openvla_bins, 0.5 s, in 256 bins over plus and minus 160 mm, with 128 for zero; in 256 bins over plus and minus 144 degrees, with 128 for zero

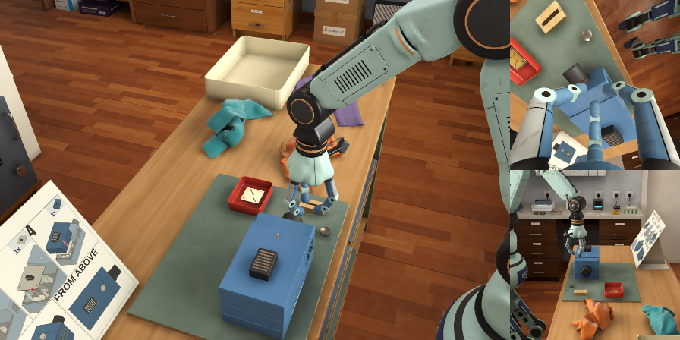R 111 75 1016, 3 78 63, 12 62 -77, 26, tips 0 -22 145, 18 11 144, -17 10 144. Base. Camera 1679, -2 -77 -64

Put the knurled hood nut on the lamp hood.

167 128 191 127 118 120 61 128 122 130 135 132 132 119 133 132 128 128 128
